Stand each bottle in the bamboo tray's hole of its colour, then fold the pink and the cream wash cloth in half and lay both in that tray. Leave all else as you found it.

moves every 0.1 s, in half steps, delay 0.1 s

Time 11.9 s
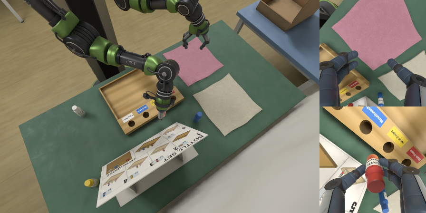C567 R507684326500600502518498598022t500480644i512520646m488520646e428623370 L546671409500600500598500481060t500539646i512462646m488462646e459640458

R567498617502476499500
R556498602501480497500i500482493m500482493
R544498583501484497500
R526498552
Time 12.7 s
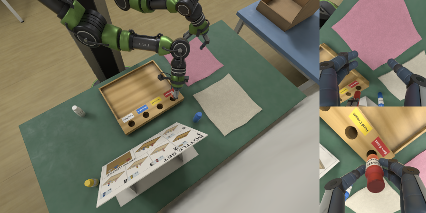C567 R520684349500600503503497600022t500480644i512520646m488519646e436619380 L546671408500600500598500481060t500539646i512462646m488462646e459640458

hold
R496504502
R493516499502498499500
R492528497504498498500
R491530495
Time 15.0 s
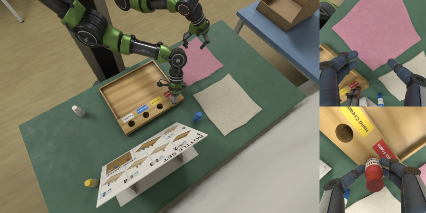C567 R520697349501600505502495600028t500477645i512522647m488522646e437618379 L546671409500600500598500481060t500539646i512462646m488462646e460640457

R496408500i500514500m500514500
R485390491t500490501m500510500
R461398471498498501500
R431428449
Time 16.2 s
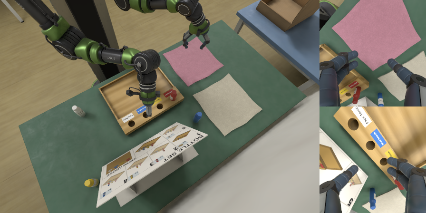C567 R487675322501600503499497600060t500461646i512537647m488537647e408634374 L546671409500600500598500481060t500539646i512462646m488462646e460640457

R397502405498498501500
R402502403
R405502399498498501500
R409500398498498501500
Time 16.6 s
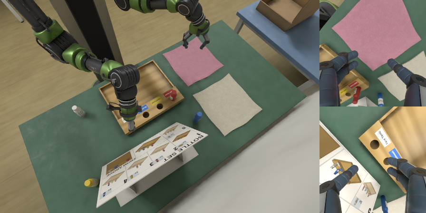C567 R470675306501600503498497600060t500461646i512537647m488537647e400636372 L546671409500600500598500481060t500539646i512462646m488462646e460640457

R412502394
R415502393496498502500
R418502389
R420502388498498501500
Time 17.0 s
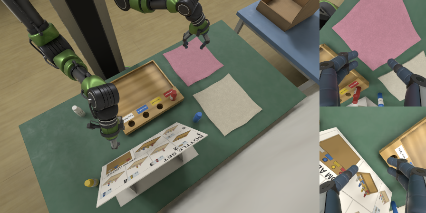C567 R456676288500600502497498600060t500461646i512537647m488538647e398635366 L546671409500600501598500481060t500539646i512462646m488462646e460640457

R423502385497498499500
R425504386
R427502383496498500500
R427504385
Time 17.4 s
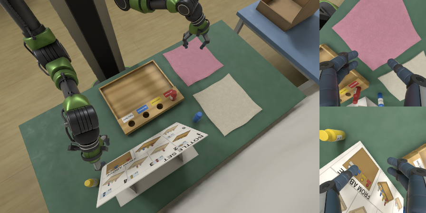C567 R445676271501600502496498600060t500461646i512537647m488538647e397633359 L546671409500600501598500481060t500539646i512462646m488462646e460640457

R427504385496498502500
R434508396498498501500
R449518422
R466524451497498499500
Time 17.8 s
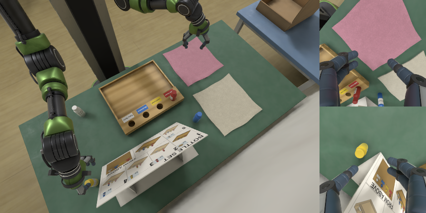C567 R432678250500600501495499600060t500461646i512537647m488538647e396627345 L546671409500600501598500481060t500539646i512462646m488462646e459640457

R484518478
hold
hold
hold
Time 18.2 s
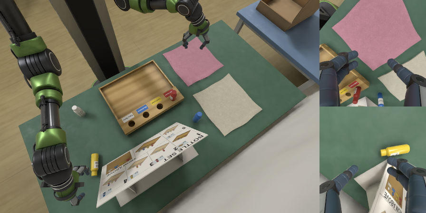C567 R429681245501600500494500600060t500461646i512537647m488538647e395626343 L546671409500600501598500481060t500539646i512462646m488462646e459640457

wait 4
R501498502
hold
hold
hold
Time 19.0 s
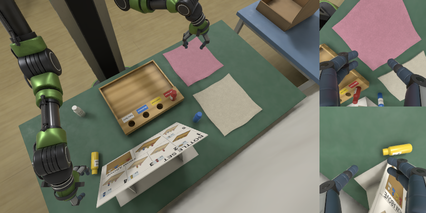C567 R429681245501600500494500600060t500461646i512537647m488538647e396626343 L546671409500600501598500481060t500539646i512462646m488462646e459640457

R496500506503506501500t500498500i500503500m500502500 L499500483500502500500
R493502509505514502500 L502504458
R488504518509526505500i500502500m500502500 L504508422500504500500
R487508525511536506500 L506510395
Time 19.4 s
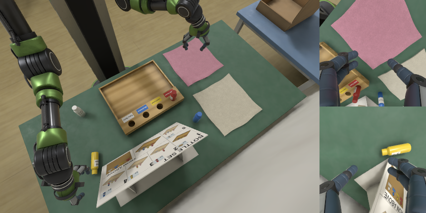C567 R428681246500600503501497600063t500459646i512540647m488539647e396626343 L546671403500600501598500480060t500539646i512462646m488462646e463640456

R484510529514542507500 L505512378498504501500
R482510529514544507500 L505514369498504501500
R480510530514546507500 L505514368497504499500
R481510532514546507500 L505512369497504499500
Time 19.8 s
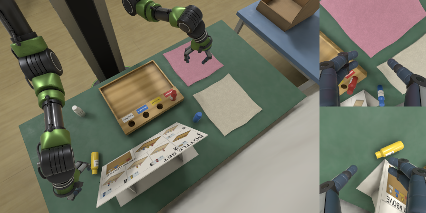C567 R426683251498599510522491597063t500459646i512540647m488539647e397625342 L547674384500600501598500478060t500539646i512462646m488462646e471641449

R481510532514544507500 L505512369497504499500
R483510531516544506500 L505512369498504501500
R481510532516544506500 L505512369498504501500
R480510530516544506500 L505512368498504501500
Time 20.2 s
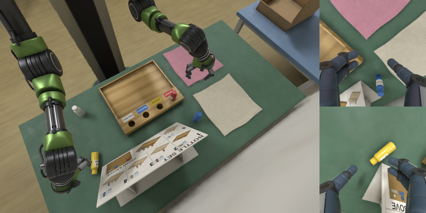C567 R422685256498598520550484585063t500459646i512540647m488539647e398624340 L548676359500600500597500476060t500539646i512462646m488462646e482638433

R480510530515544509500 L505512369497504499500
R481510532517544508500 L505512369499506498500
R481510532514544507500 L505512369
R481510532516544506500 L505512374
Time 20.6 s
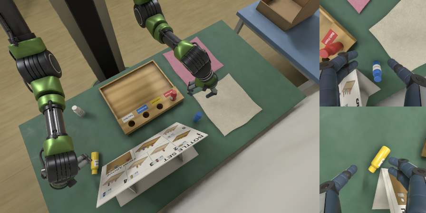C567 R420687261499596528568480571063t500459646i512540647m488539647e399622338 L549679340500600501596500473060t500539646i512462646m488462646e487634421

R481510532514544507500 L503510394497504499500
R480510530516544506500 L502506419
R479510533516546506500 L502502454
R479510533516544506500
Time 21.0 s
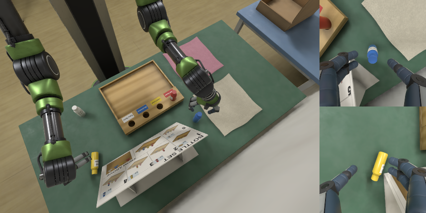C567 R417689266504594535584478549063t500459646i512540647m488539647e398621336 L550681322500600500596500472060t500539646i512462646m488462646e493625405

R481510532514544507500 L499498498498500501500
R481508532514542507500
R485506526511536506500
R487506521510528504500
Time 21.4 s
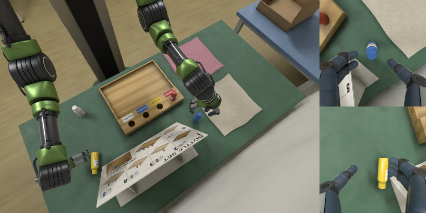C567 R414691271510591541595478524063t500459646i512540647m488539647e397619333 L550681321500600500596500472060t500539646i512462646m488462646e493624403

R493504514506518504500
hold
hold
hold
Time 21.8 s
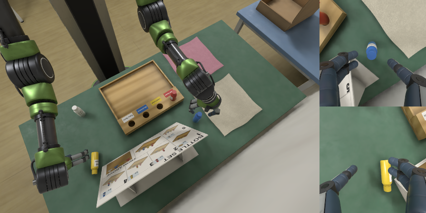C567 R413692273513589543597480513063t500459646i512540647m488539647e396618332 L550681321500600500596500472060t500539646i512462646m488462646e493624403

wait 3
L501500502
hold
hold
L502498504
hold
hold
B501500500
B507501500
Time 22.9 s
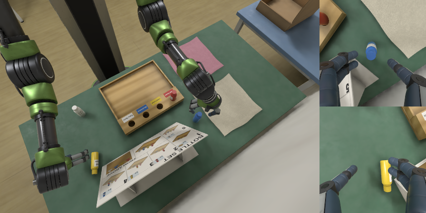C567 R413692273513589543597480513063t500459646i512540647m488539647e396618332 L551681321500600500596500472060t500539646i512462646m488462646e494624403

B519504499
B530506498
B536506497
B535506497
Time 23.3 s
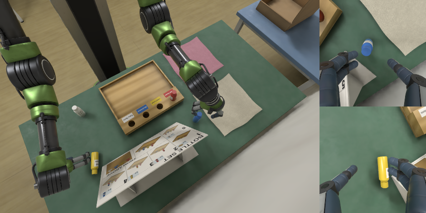C567 R418691267513589543597479513063t500459646i512540647m488539647e403618323 L556680315500600499596500471060t500539646i512462646m488462646e501623395

B526505498
R494494507499500498500 B513502499
hold
R489490514
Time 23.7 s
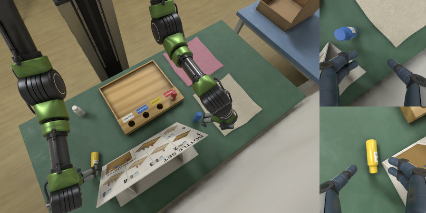C567 R425692259513589543597480512063t500459646i512540647m488539647e407619320 L563682306499600500596501471060t500539646i512462646m488462646e505624390

hold
hold
hold
hold
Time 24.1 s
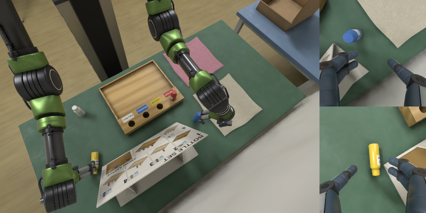C567 R423691261514589542597479512063t500459646i512540647m488539647e407618319 L561680308500600499596499471060t500539646i512462646m488462646e505624390

hold
L496494506
hold
hold
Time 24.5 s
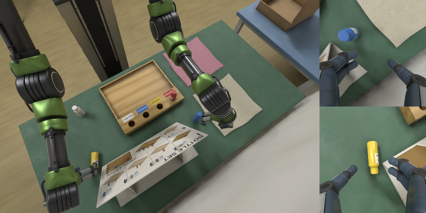C567 R424692260514589543597479512063t500459646i512540647m488539647e407619319 L562681306500600500596500471060t500539646i512462646m488462646e506624390

hold
hold
R502510506t500503500i500497500m500497500
R506522513t500505500i500495500m500495500
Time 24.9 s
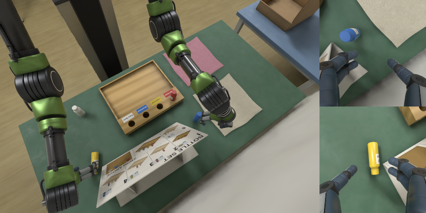C567 R423692260514589543597479512063t500459646i512540647m488539647e407618319 L562681307500600500596500471060t500539646i512462646m488462646e506623390

R510542522i500495500m500495500
R514558527t500505500i500495500m500495500
R515564529t500505500i500495500m500495500
R512558528t500505500i500495500m500495500
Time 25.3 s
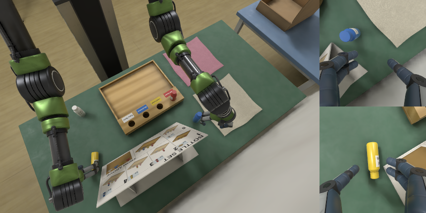C567 R425698262514589543597479512054t500464646i512535647m488535647e408619319 L562681307500600500596500471060t500539646i512462646m488462646e506624390

R510542522t500506500i500495500m500495500
R505528517t500506500i500495500m500495500
R503514512t500506500i500495500m500495500
Rt500506500i500495500m500495500
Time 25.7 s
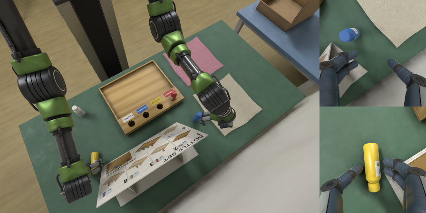C567 R427707266514589543597479512040t500472646i512528647m488528647e410618319 L562681307500600500596500471060t500539646i512462646m488462646e506624390

Rt500506500i500495500m500495500
Rt500506500i500495500m500495500
Rt500506500i500495500m500495500
Rt500501500i500499500m500499500
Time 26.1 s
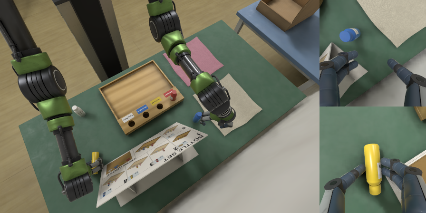C567 R427707266514589543597479512029t500477646i512523647m488523647e410618319 L562681307500600500596500471060t500539646i512462646m488462646e506623390

Rt500510496i500493498m500493498
R499496503t500518492i500487495m500486495
R499482503t500521491i500484494m500484494
R499462503t500515494i500487496m500487496
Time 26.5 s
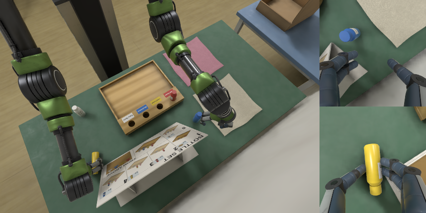C567 R427707266514589543597479512026t500480645i512523647m488523647e410618319 L562681307500600500596500471060t500539646i512462646m488462646e506624390

R501444508493500499500
R505436515486498497500
R507446521475496493500t500516494i500486495m500486495
R507460521466494491500t500518493i500484495m500484495
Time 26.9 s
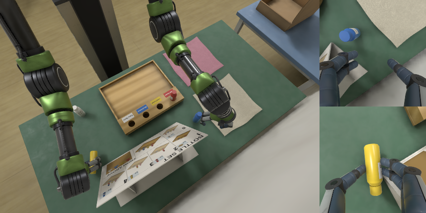C567 R427699267514591538597479514026t500480645i512523646m488522647e408624326 L562681307500600500596500471060t500539646i512462646m488462646e506624390

R508474523458494488500t500520492i500482494m500482494
R510482522455494487500t500521491m500481493
R510484524455494487500
R510486524455494487500
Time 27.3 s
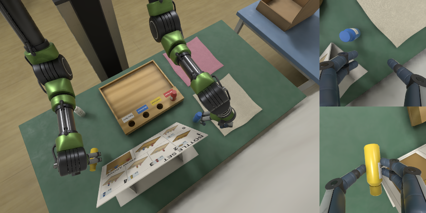C567 R429694270520597513594477524025t500480645i512522646m488522647e401635347 L562681307500600500596500471060t500539646i512462646m488462646e506623390

R511486526455494487500
R509488526455494487500
R509490526453494488500
R509492525453492488500
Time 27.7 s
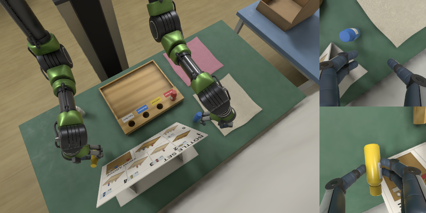C567 R431692274527596489592478533025t500480645i512522646m488522647e395640364 L562681307500600500596500471060t500539646i512462646m488462646e506623389

R510494524453492488500
R510496524455492487500
R511498526455494487500
R512500528453494488500
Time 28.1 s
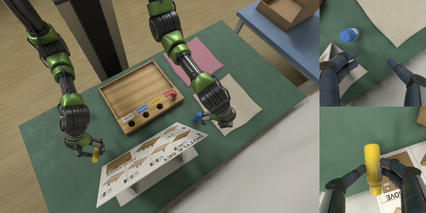C567 R433692277534588466589482542025t500480645i512522646m488522647e388641379 L562681307500600500596500471060t500539646i512462646m488462646e506623389

R513502529452494486500
R513506529452494486500
R513508529452494486500
R512512528453494488500
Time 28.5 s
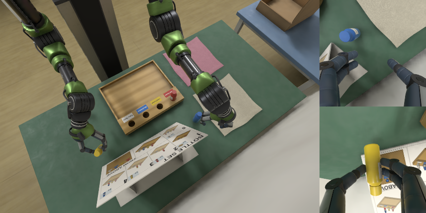C567 R435692280540575447587487548025t500480645i512522646m488522647e382640389 L562681307500600500596500471060t500539646i512462646m488462646e506623389

R512514528455492487500t500518493i500483494m500483494
R514514527455492487500t500516494i500485495m500485495
R511516526455492487500t500514495i500487495m500486495
R510518524457492486500
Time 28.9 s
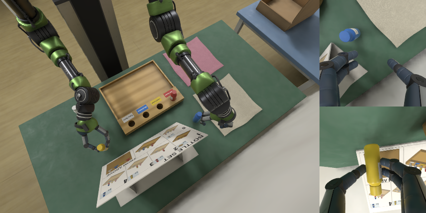C567 R437694284547556432584495554025t500480645i512522646m488522647e374638396 L562681307500600500596500471060t500539646i512462646m488462646e506623389

R509526520469494489500
R508532514i500487496
R503532507
R502526504497500499500
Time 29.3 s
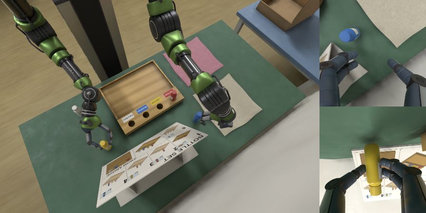C567 R439699286552541425582500557026t500480645i512522646m488522646e372637395 L562681307500600500596500471060t500539646i512462646m488462646e506623389

hold
hold
hold
Rt500516494i500485495m500485495
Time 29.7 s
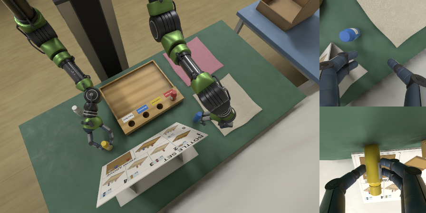C567 R439701286552540425582500557026t500480645i512522646m488522646e373638394 L562681307500600500596500471060t500539646i512462646m488462646e506623389

Rt500519493i500483495m500483494
Rt500521492i500481494m500481493
Rt500511496i500491497m500490497
Rt500499500i500501500m500500501
Rt500498500i500502500m500502500
Rt500498500i500503500m500503500
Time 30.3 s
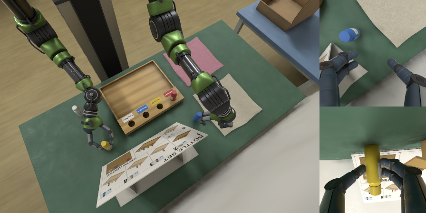C567 R439701286552541425582500557029t500478645i512524646m488523647e373638394 L562681307500600500596500471060t500539646i512462646m488462646e506623389

Rt500497500i500503500m500504499
Rt500491500i500507500m500507500
Rt500489500i500508500m500509500
hold
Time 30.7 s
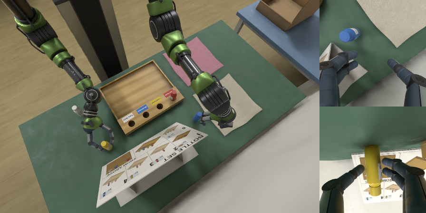C567 R439701286552541425582500557043t500470645i512530646m488530647e373638394 L562681307500600500596500471060t500539646i512462646m488462646e506623389

Ri500504500
hold
hold
R500496500
R500496500503500503500
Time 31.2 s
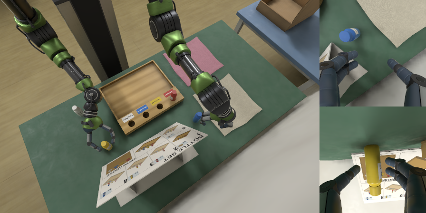C567 R439701286552541425582500557051t500466645i512534646m488534647e373638394 L562681307500600500596500471060t500539646i512462646m488462646e506623389

R500496500509500507500
R500496500519500514500
R499494498528500520500
R501492497535500526500
